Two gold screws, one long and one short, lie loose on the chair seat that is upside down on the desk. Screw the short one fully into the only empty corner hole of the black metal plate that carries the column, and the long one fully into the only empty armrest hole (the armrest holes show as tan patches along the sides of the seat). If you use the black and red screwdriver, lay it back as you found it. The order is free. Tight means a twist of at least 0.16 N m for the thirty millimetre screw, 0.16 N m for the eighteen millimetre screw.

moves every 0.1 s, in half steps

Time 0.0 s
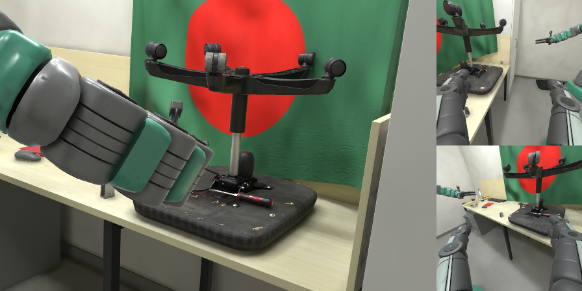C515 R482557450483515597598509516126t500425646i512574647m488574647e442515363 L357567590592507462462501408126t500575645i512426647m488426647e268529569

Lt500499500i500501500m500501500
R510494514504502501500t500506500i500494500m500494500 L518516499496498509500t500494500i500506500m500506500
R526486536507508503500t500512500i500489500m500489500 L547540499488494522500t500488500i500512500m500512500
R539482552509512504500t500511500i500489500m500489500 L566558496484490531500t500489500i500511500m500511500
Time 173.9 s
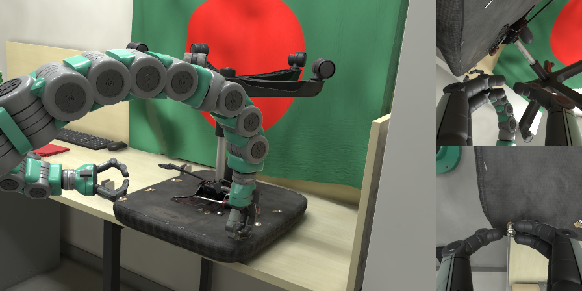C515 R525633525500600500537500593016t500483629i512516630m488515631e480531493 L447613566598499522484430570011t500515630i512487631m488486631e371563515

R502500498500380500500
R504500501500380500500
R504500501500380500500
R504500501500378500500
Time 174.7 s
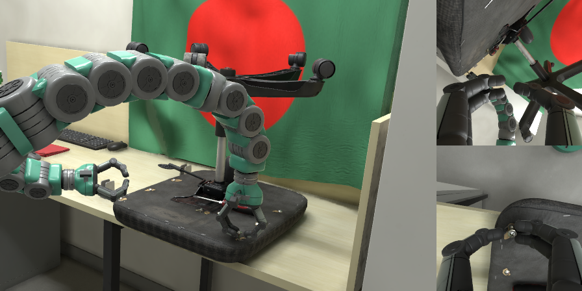C515 R526633525500600500403500524016t500483629i512516630m488515631e481532493 L447613566598499522484430570011t500515630i512487631m488486631e371563515

R499500504500378500500
R499498504500410500500t500505500i500495500m500495500
R500500502500458500500
R500500500500520500500i500495500m500495500
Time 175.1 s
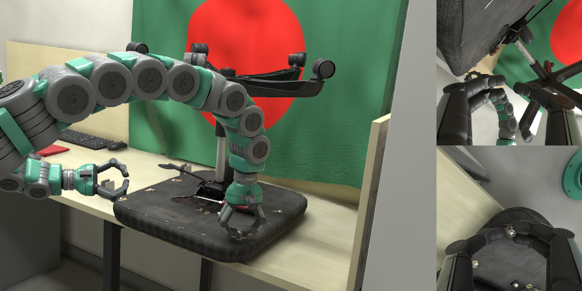C515 R526633526499600500403499475008t500487629i512512631m488512631e481532494 L447613566598499522484430570011t500515630i512487631m488486631e371563515

R500500498500574500500t500503500i500495500m500495500
R500500498500608500500t500503500i500495500m500500499
R500500498500620500500t500498500i500495500m500501499
R500500498500622500500t500501498i500499499m500496498
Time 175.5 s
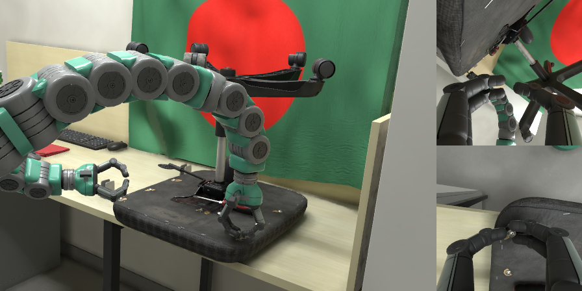C515 R526633525500600500407499538004t500488630i512508631m488511631e481532493 L447613566598499522484430570011t500515630i512487631m488486631e371563515

R498500498500622500500t500505496i500497497m500493497
R498500498500622500500t500509495i500495496m500490496
R498500498500620500500i500494496
R498500500500620502500t500505498i500496498m500494498
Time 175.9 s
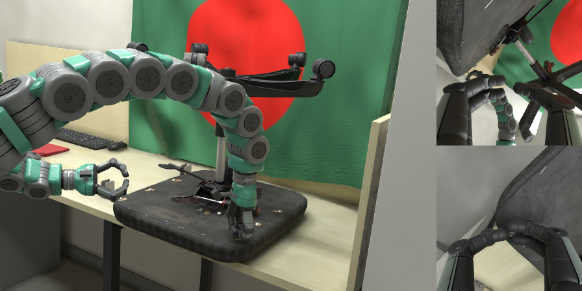C515 R525633525500600501478499598000t500491627i512504628m488508630e480531493 L447613566598499522484430570011t500515630i512487631m488486631e371563515

R498500502500622502500t500505497i500497498m500494497
R498502502500622502500t500506497i500497499m500493496
R496506501500622502500t500505498i500500501m500496498
R497506504500622502500t500502500i500502502m500500501
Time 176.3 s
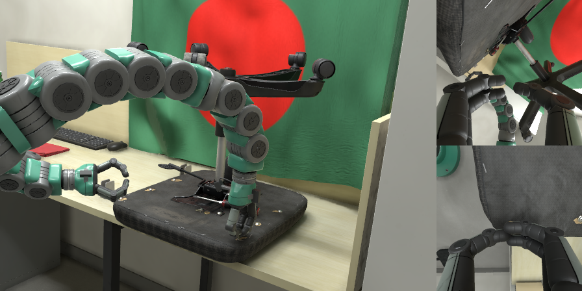C515 R525632525500600501560499580000t500493626i512500626m488503627e480531492 L447613566598499522484430570011t500515630i512487631m488486631e371563515

R499506504498620502500t500498502i500505503m500503502 L500500500
R499506506498622502500
R501508506500622500500
R501508504500622500500
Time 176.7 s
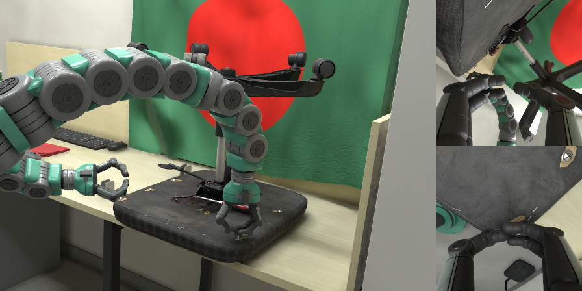C515 R524632525500600501598500518000t500492626i512500626m488503628e479531493 L447613566598499522484430570011t500515630i512487631m488486631e371563514

R503508505500622502500
R503508505500622502500
R504508503500622502500
R506508503500622500500
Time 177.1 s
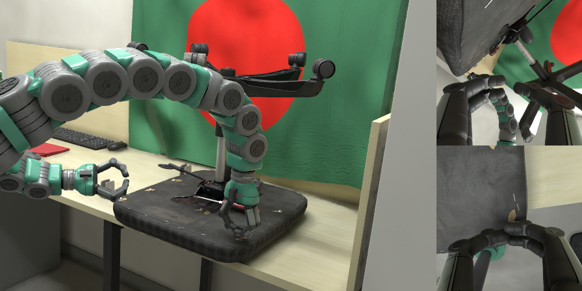C515 R524632526500600501571501430000t500492626i512501626m488504628e479531493 L447613566598499522484430570011t500515630i512487631m488486631e371563514

R506508501498620502500e507504503
R506508499498622502500
R505508497500626502500t500501501i500503502m500500502
R504510499502626502500m500500502
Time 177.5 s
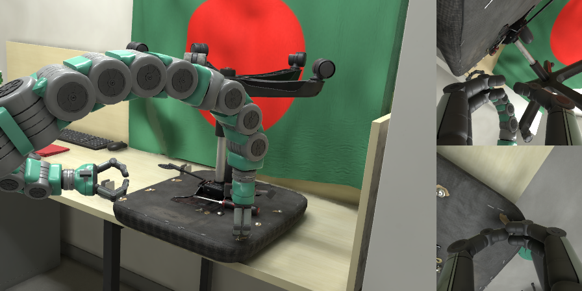C515 R525632527500600500505500400000t500490628i512503627m488505628e480531494 L447613566598499522484430570011t500515630i512487631m488486631e371563514

R502510498500600500500i500503502m500500501
R503510496500554500500t500498501i500507503m500504502 L500500500
Rt500494502i500511504m500509503
Rt500493502i500513504m500511503
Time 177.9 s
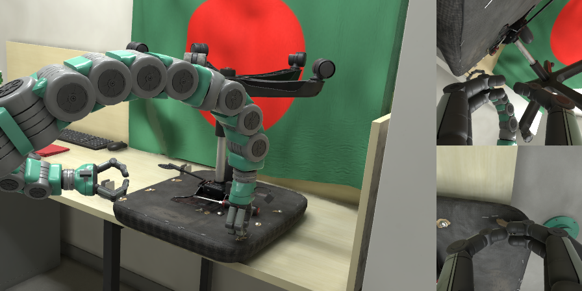C515 R525632527500600501460501408002t500487629i512505627m488507627e480531494 L447613566598499522484430570011t500515630i512487631m488486631e371563514

Ri500513504m500512504
Rt500497500i500512504m500511504
Ri500505502
R500500500i500500501m500501501
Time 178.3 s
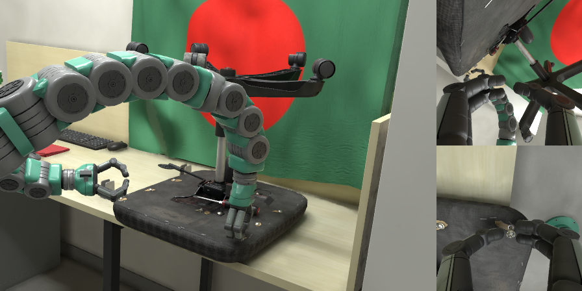C515 R525633526500600501460501408017t500484629i512518631m488518631e480532494 L447613566598499522484430570011t500515630i512487631m488486631e371563514

R500500500500494500500i500498500m500498500
R498500500500458500500
R498500500500412500500
R498500500500386500500
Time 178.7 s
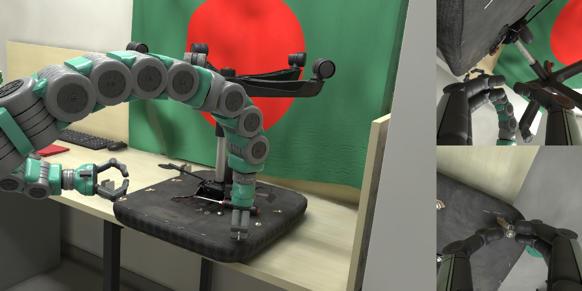C515 R525633526500600501499501400016t500483629i512516631m488516631e480532494 L447613566598499522484430570011t500515630i512487631m488486631e371563514

R498500500500380500500
R496500499500378500500
R496500497500378500500
R498500498500378498500
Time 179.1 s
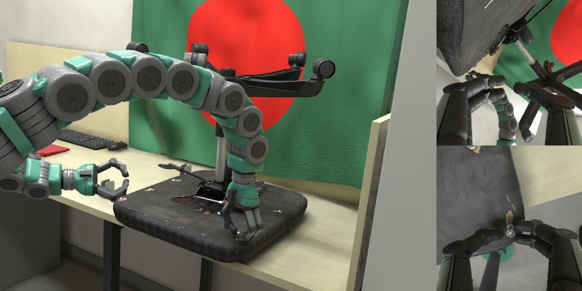C515 R525633526500600500575501434016t500483629i512516631m488516631e480532494 L447613566598499522484430570011t500515630i512487631m488486631e371563514

R498500498500378498500
R498500498500380500500
R499500496500380500500
R501500496500378500500
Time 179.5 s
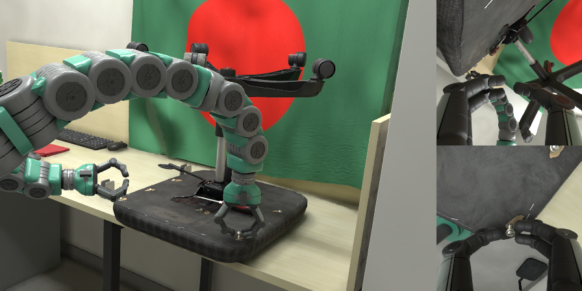C515 R524633525500600501599500513016t500483629i512516631m488516631e480531493 L447613566598499522484430570011t500515630i512487631m488486631e371563514

R500500498500378500500
R500502498500378500500
R500502498500380500500
R502500498500378500500
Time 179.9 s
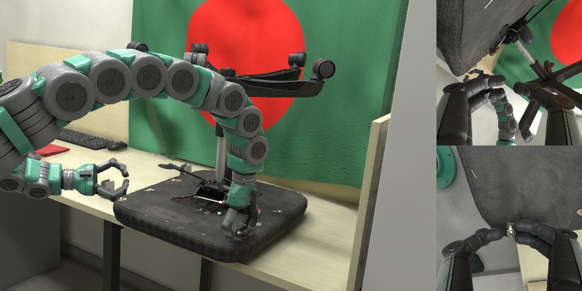C515 R525633525500600501555500583016t500483629i512516631m488516631e480531493 L447613566598499522484430570011t500515630i512487631m488486631e371563514

R502500498500378500500
R504500499500378498500
R504500501500378498500
R502500500500378500500
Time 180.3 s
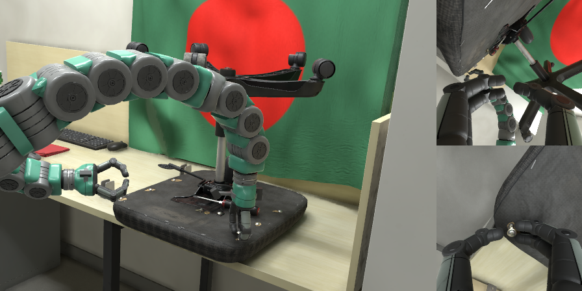C515 R525633525500600500472499596016t500483629i512516631m488516631e480531493 L447613566598499522484430570011t500515630i512487631m488486631e371563514

R502500500500380500500
R504500503500380500500
R503500505500380498500
R501500504500378498500
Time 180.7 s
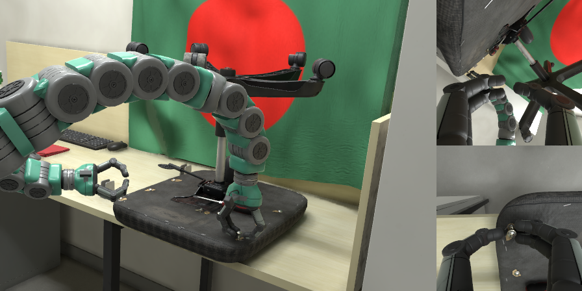C515 R526633525500600500410500543016t500483629i512516631m488516631e481532493 L447613566598499522484430570011t500515630i512487631m488486631e371563514

R502498502500378498500
R500498502500380500500t500501500i500498500m500499500
R500498502500414500500t500505500i500494500m500495500
R500500502m500495500
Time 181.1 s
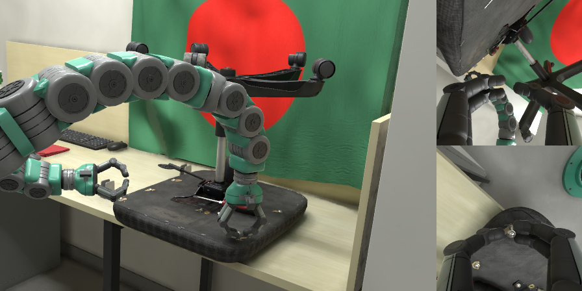C515 R526633526500600500403500474010t500486629i512513631m488513631e481532494 L447613566598499522484430570011t500515630i512487631m488486631e371563514

R500500500500526500500t500504500i500494500m500495500
R500500498500580500500t500503500i500494500m500495500
R500500498500612500500t500503500i500494499m500499499
R500500498500620500500t500501498i500499498m500498498
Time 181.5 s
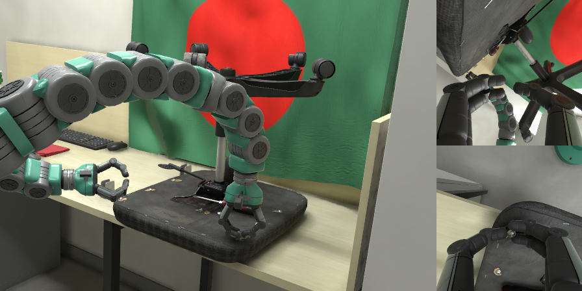C515 R526633525500600500405500530003t500489630i512507631m488510631e481532493 L447613566598499522484430570011t500515630i512487631m488486631e371563514

R498500498500622500500t500504497i500497497m500495497
R498500498500622500500t500507495i500495496m500493496
R498500498500620502500t500507495i500494496m500492496
R498498500500622502500t500507496i500494497m500491496
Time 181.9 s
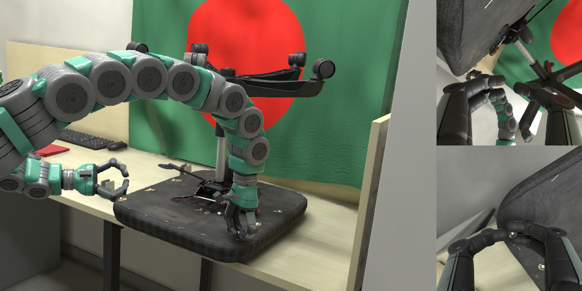C515 R525633525500600500460500592000t500492627i512504629m488508630e481532493 L447613566598499522484430570011t500515630i512487631m488486631e371563514

R498498502500622500500i500494497
R497496504500622500500t500506497
R497496504500620500500t500507497i500495497m500494497
R499494504500622500500
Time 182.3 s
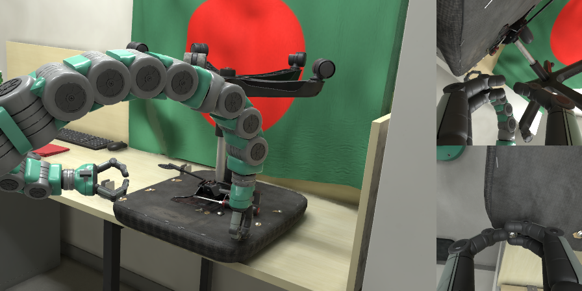C515 R524634525500600500543500591000t500492628i512501629m488504629e480532493 L447613566598499522484430570011t500515630i512487631m488486631e371563514

R499494504500622500500t500508496m500495497
R501496504500622502500
R501496504500622502500
R504496503500622500500
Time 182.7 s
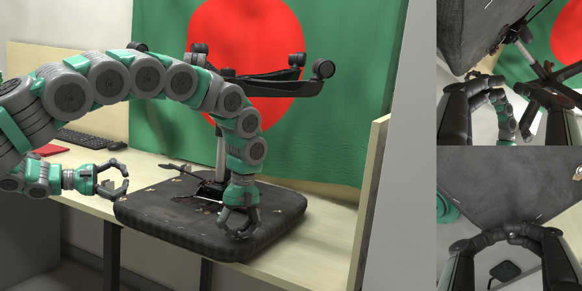C515 R524633525500600500596500527000t500492628i512500628m488503630e480532493 L447613566598499522484430570011t500515630i512487631m488486631e371563514

R504496503500622500500
R504496503500622502500
R504496503500622502500
R506496501500620500500
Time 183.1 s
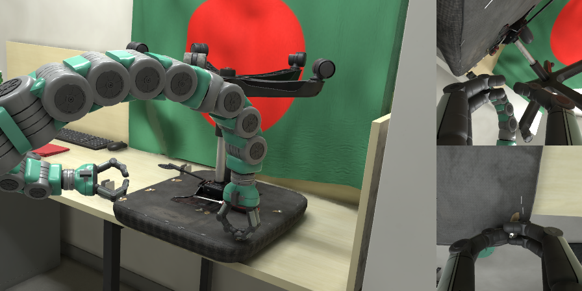C515 R524634526500600500583500445000t500492628i512500628m488504630e480532494 L447613566598499522484430570011t500515630i512487631m488486631e371563514

R506496499500622500500
R507496497500622500500t500509495i500496498m500494496
R507496497500622502500
R505496497500622502500
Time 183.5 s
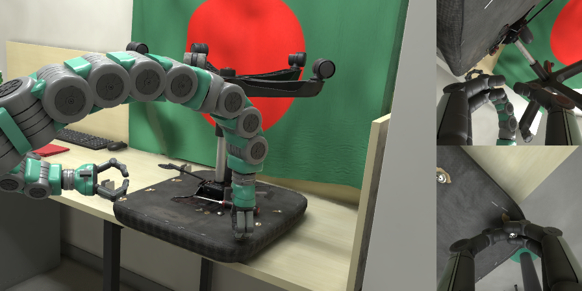C515 R525634527500600500524500403000t500492629i512499628m488503630e480533494 L447613566598499522484430570011t500515630i512487631m488486631e371563514

R505496495500622500500
R503496494500596500500t500507496i500499499m500496497
R501496496500548500500t500501498i500506501m500503499
R501494496500488500500t500494500i500513502m500510500
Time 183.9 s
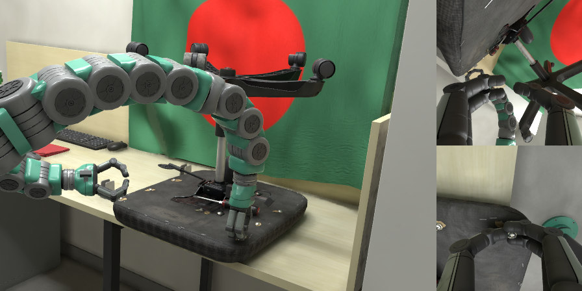C515 R525634526500600500461500408000t500491629i512502629m488505630e480534494 L447613566598499522484430570011t500515630i512487631m488486631e371563514

R498494498500430500500t500492501i500514502m500512501
R498494498500392498500t500492501i500513502m500511501
R498498500502378498500t500495500i500507501m500507501
R498498500502378500500t500499499i500503500m500502500 L500500500
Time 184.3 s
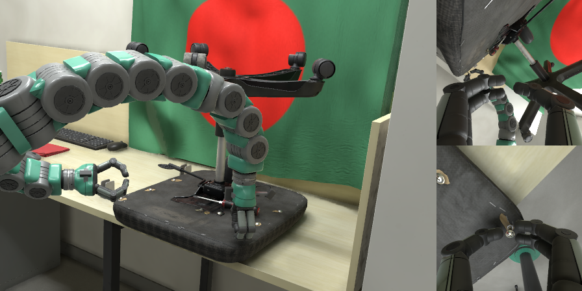C515 R525633526500600501533501406017t500482630i512516631m488517631e480532494 L447613566598499522484430570011t500515630i512487631m488486631e371563514

R498500500500380500500
R498500500500380500500t500501500i500499500
R498502498500378500500m500499500
R499502496500378500500
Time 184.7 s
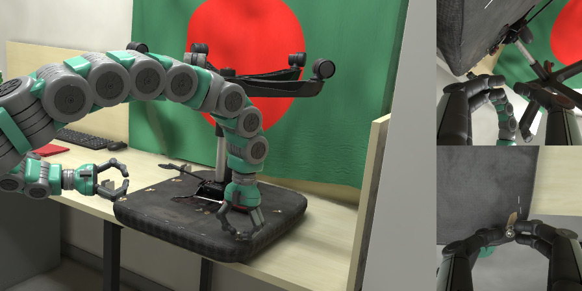C515 R525633526500600500593500463016t500483629i512515631m488516631e480532494 L447613566598499522484430570011t500515630i512487631m488486631e371563514

R499500496500380498500
R498500498500380500500
R500500498500378500500
R501502496500378500500
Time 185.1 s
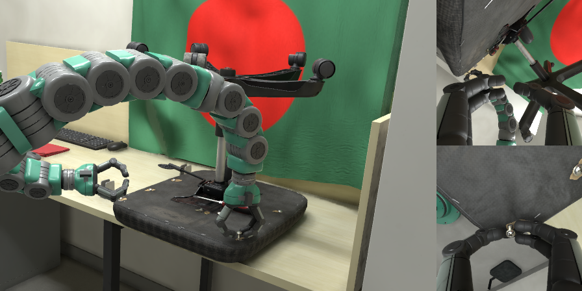C515 R525633525500600500589500546015t500483629i512515631m488516631e480532493 L447613566598499522484430570011t500515630i512487631m488486631e371563514

R503500496500378500500
R500500498500378500500
R502500498500380500500
R502500498500380500500
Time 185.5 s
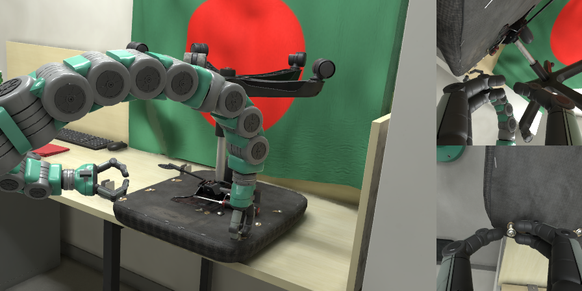C515 R525633525500600500524500597015t500483629i512515631m488516631e480532493 L447613566598499522484430570011t500515630i512487631m488486631e371563514

R502502500500378500500
R502500502500378500500
R504500503500378498500
R504500503500378498500
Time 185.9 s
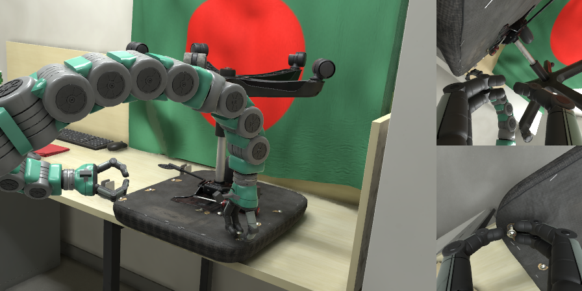C515 R526633525500600500442500581015t500483629i512515631m488516631e480532493 L447613566598499522484430570011t500515630i512487631m488486631e371563514

R502500502500378500500
R502500502500380500500
R502498502500380500500
R502498502500380500500
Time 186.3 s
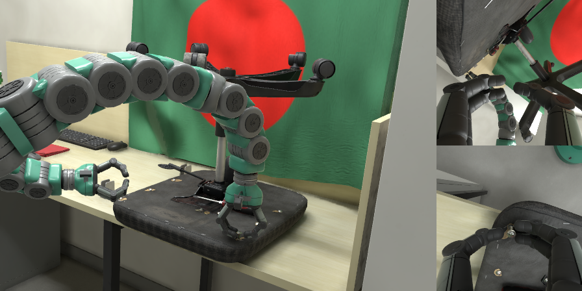C515 R526633526500600500401500510015t500483629i512515631m488516631e481532494 L447613566598499522484430570011t500515630i512487631m488486631e371563514

R502500502500396500500
R502500500502440500500
hold
R500498500500498500500
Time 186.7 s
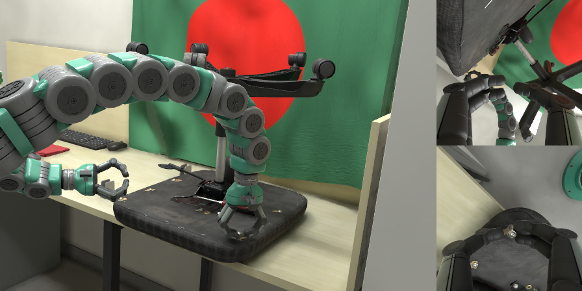C515 R526633526499600501404500473015t500483629i512515631m488516631e481533493 L447613566598499522484430570011t500515630i512487631m488486631e371563514

hold
R498500502
R493498507500500498500
R490496510498500498500t500504500i500495500m500495500
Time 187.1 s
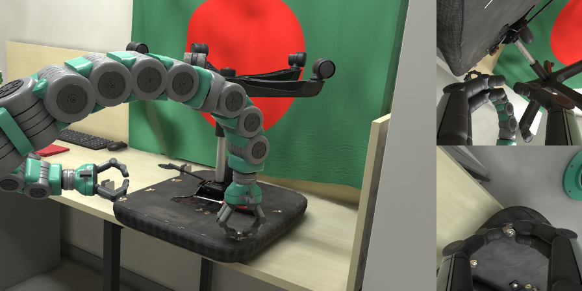C515 R525633527500600500404500473015t500483629i512515631m488516631e480532494 L447613566598499522484430570011t500515630i512487631m488486631e371563514

Rt500505500
R498500502500520500500i500495500m500495500
R502502500500564500500t500499500i500499500m500495500
R504502501500602500500m500495500
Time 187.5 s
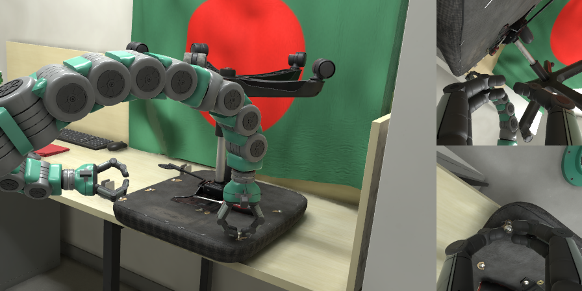C515 R525633527500600500400500501008t500486630i512512631m488509631e479532495 L447613566598499522484430570011t500515630i512487631m488486631e371563514

R506502499500618500500i500500499m500495499
R506498499502610500500t500502499i500498499m500499499
R504498499500570500500t500507496i500494497m500497497
Rt500510494i500491495m500495496
